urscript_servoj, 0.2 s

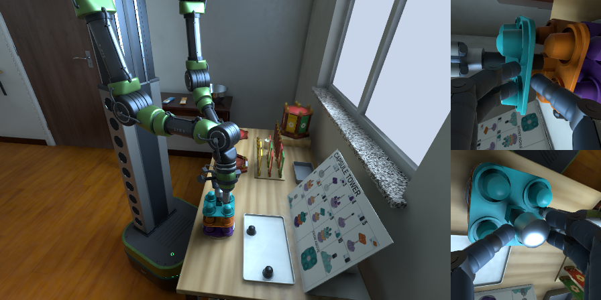R joints -4 7 87 -11 -83 -136, 488 -171 180, -32 26 -91, -70 58 42, 31, tips 0 -20 145, 12 28 146, -12 28 146. L joints -30 -1 62 42 -30 -61, 455 -116 116, 49 -86 -15, -7 13 -99, 11, tips 0 13 146, 12 -14 147, -12 -15 146. Torso joints 792. Base. Camera 809 -675 722, -44 73 -53, 85 53 3
servoj([-0.0748, 0.1269, 1.5153, -0.1858, -1.4449, -2.3740]) # right
rq_move(192) # right
set_thumb([0.000, -0.020, 0.145]) # right
set_index([0.012, 0.028, 0.146]) # right
set_middle([-0.012, 0.028, 0.146]) # right
servoj([-0.5214, -0.0228, 1.0866, 0.7287, -0.5261, -1.0679]) # left
rq_move(234) # left
set_thumb([0.000, 0.013, 0.146]) # left
set_index([0.012, -0.014, 0.147]) # left
set_middle([-0.012, -0.015, 0.146]) # left
set_torso([0.792])
set_base([0.000, 0.000, 0.0000])

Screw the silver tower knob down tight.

rq_move(200) # right
set_thumb([0.000, -0.016, 0.145]) # right
rq_move(252) # left
set_thumb([0.000, 0.008, 0.146]) # left
set_index([0.012, -0.008, 0.147]) # left
set_middle([-0.012, -0.011, 0.146]) # left
set_base([0.000, 0.000, 0.0002])
